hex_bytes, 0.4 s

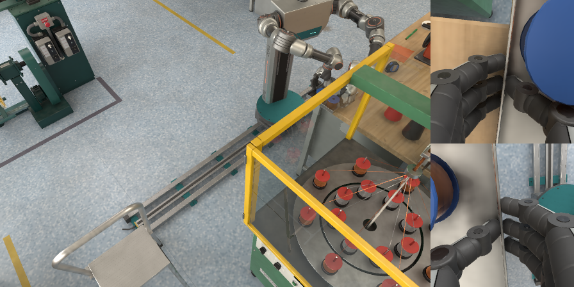R 558 1375 1483, -23 97 -5, -62 -10 78, 0, tips 0 -9 144, 23 6 146, 0 6 146, -23 6 146. L 685 1374 1330, -9 97 -21, -65 10 75, 0, tips 0 10 144, 23 -5 146, 0 -5 146, -23 -5 146. Base. Camera 2277, -4 79 61, 100 5 0

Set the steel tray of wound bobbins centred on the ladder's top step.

8338266FA800800800FFF8008008008008008008008008008008008008327E16FC800800800FFF800800800800800800800800800800800800800800800
